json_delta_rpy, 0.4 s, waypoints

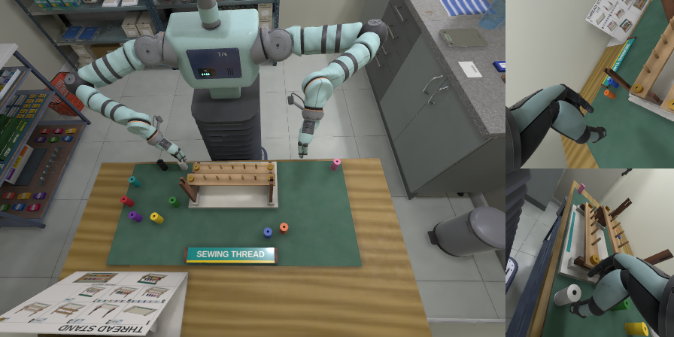R 330 -187 99, 0 0 -100, 50 87 0, 34, tips 13 7 104, 13 72 105, 5 37 62. L 408 308 258, 7 7 -99, -96 27 -5, 20, tips 13 -17 105, 13 -61 105, 5 -37 62. Base. Camera 830 178 913, -48 -5 -88, -1 100 -5

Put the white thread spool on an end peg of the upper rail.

{"right": {"position": {"x": 0.2, "y": -0.1, "z": 0.2}, "rotation": {"roll": -0.1, "pitch": 0.0, "yaw": 0.0}, "thumb": {"thumb_x": 0.1, "thumb_y": -0.2, "thumb_z": 0.0}, "index": {"index_x": 0.0, "index_y": 0.1, "index_z": 0.0}, "middle": {"middle_x": 0.0, "middle_y": 0.0, "middle_z": 0.1}}, "left": {"position": {"x": -10.8, "y": 29.7, "z": 9.5}, "rotation": {"roll": -4.2, "pitch": 4.1, "yaw": 14.4}, "thumb": {"thumb_x": -0.4, "thumb_y": 0.6, "thumb_z": -0.1}, "index": {"index_x": -0.1, "index_y": 0.2, "index_z": 0.0}, "middle": {"middle_x": 0.0, "middle_y": -0.1, "middle_z": -0.3}}, "base": {"forward": -0.1, "left": 0.0, "turn_left": 0.0}}
